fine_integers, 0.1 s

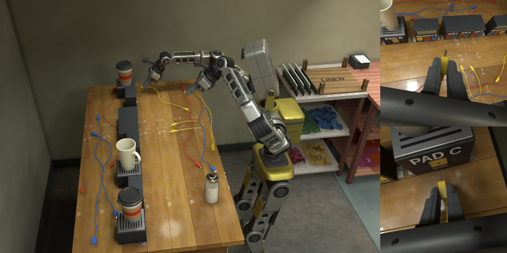R 611 -481 1143, 59 -1 -81, -2 -100 0, 11. L 435 79 1451, 67 -24 -71, -34 -94 0, 11. Base. Camera 642 1544 2411, -11 -78 -61, -99 14 0
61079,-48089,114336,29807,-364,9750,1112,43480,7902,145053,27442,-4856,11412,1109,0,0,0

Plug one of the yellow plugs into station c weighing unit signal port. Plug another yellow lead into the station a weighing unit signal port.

61049,-48087,114311,29808,-381,9729,17,43386,8363,147761,27442,-4837,11460,31,-3,1,0
